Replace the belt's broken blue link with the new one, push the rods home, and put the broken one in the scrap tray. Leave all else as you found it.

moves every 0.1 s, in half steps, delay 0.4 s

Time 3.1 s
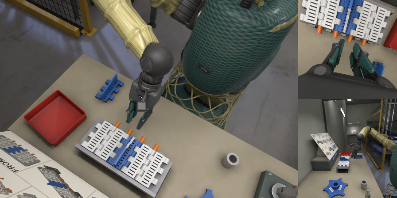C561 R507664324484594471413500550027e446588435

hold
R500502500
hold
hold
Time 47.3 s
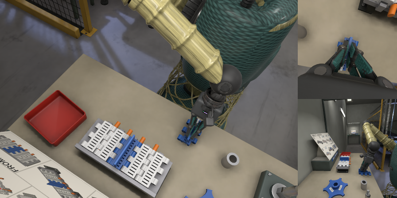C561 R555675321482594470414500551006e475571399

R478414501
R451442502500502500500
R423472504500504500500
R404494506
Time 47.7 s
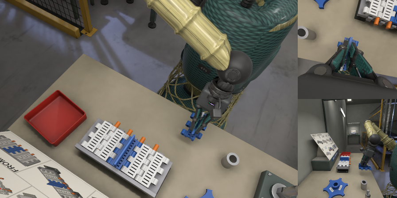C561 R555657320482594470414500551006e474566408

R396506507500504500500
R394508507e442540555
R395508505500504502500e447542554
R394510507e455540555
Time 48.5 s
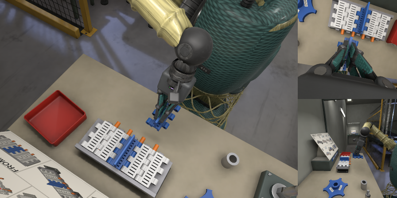C561 R519648323482594471416501554006e453578433

R397508505500504502500e472536547
R394508507e474536545
R394508507500504502500e476536543
R394510507500504502500
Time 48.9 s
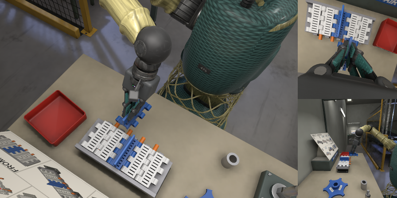C561 R493650324481594472417501556006e445588444

R397510505500506502500
R397510505500506502500
R398512507500508502500
R398516507500510500500
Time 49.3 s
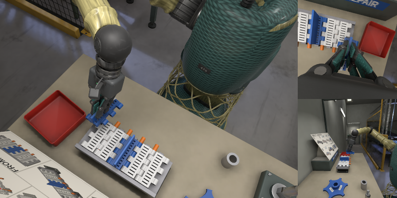C561 R472652326480594472419500558006e439596454

R404520506500512500500
R417524503500514502500e489526511
R441526503500510502500
R472526500500506502500
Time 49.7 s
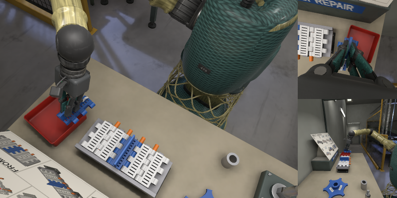C561 R450655327479594473422500563006e436602460

R494518499
R502508498
hold
hold
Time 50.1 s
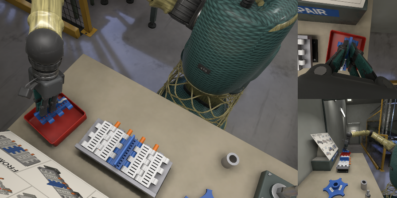C561 R433661328477594475427500569006e434607462

R502498500
hold
hold
hold
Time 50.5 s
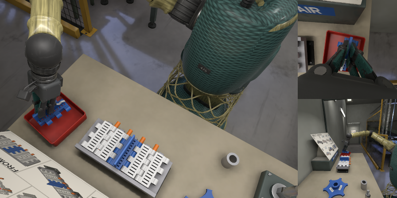C561 R433663328476594475428500569006e434607462

hold
hold
R502498498
hold
R502498500
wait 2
R502518498
R504536499
R504550501
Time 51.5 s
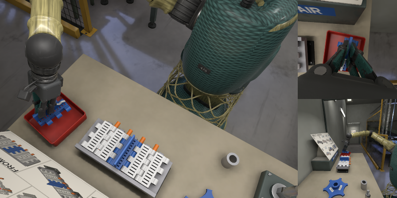C561 R433663328476594475428500569006e434607462

R504552501500498500500
R504540501
R502524500
hold
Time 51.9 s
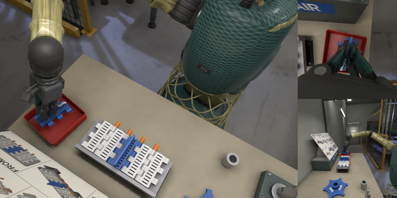C561 R434668328476594475428500569006e434609461

R502502500
hold
hold
R500500500
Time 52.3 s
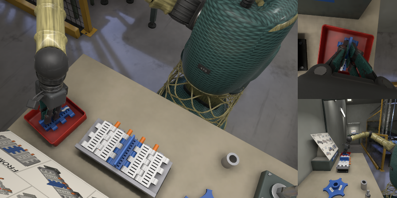C561 R434676328476594475427500569006e433611461

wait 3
R502500498500500500534
hold
hold
R500498500
R500492500
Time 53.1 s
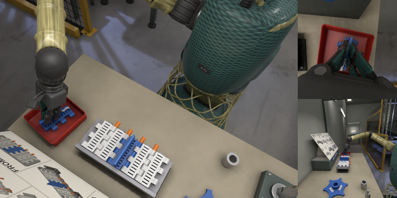C561 R434676328476594474427500569022e433611461

R502478500
R506456503
R507430507
R514416520
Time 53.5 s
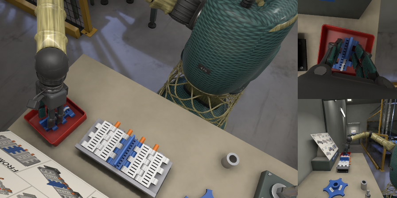C561 R434675328476594475427500569040e433611461

R527422542
R537430557
R540436566
R539444559e507500551
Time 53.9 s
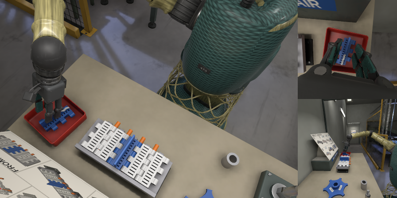C561 R436662330476594474427500568040e435606464

R529460544e506502535
R517476526
R509490511
hold
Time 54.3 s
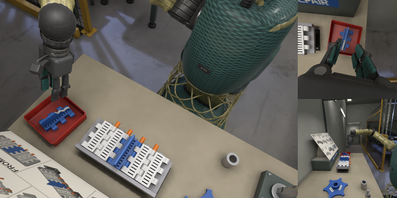C561 R445647345476593474427500568040e437604476

hold
R500500500
hold
hold
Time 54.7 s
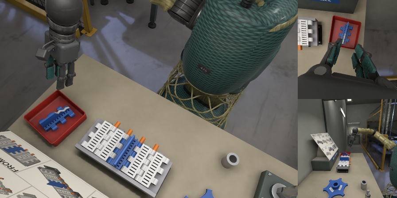C561 R446645347476594474427500568040e438604479

hold
hold
hold
hold
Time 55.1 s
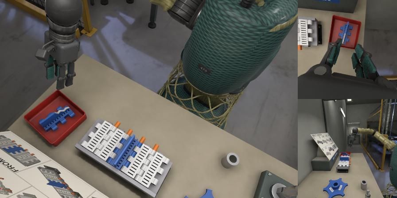C561 R446645347476594475427500569040e438604479

hold
hold
hold
hold
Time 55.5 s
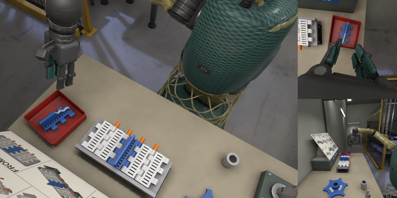C561 R446645347476594475427500569040e438604479

done
